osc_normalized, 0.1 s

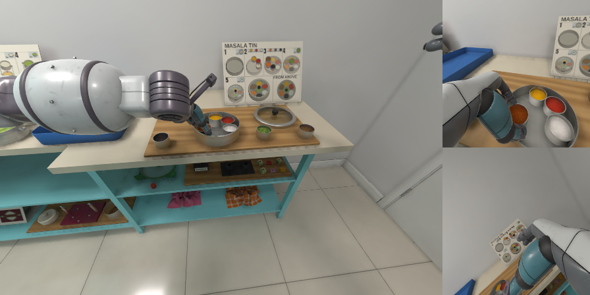R 593 -226 1213, 29 90 -32, 95 -30 5, 119, tips 21 -14 152, 30 130 154, 6 130 155. L 707 218 924, 39 -31 -87, -63 -78 0, 32, tips 22 -21 153, 22 -91 154, 9 -56 79. Camera 258 23 1243, 73 20 -65, 27 -96 0

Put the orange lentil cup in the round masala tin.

[0.000, 0.000, 0.000, 0.000, 0.000, 0.000, -1.00, 0.000, 0.000, 0.000, 0.000, 0.000, 0.000, 0.000, 0.000, 0.000, 0.000, 0.000, -0.007, 0.000, 0.000, 0.000, 0.70, 0.000, 0.000, 0.000, 0.000, 0.000, 0.000, 0.000, 0.000, 0.000]
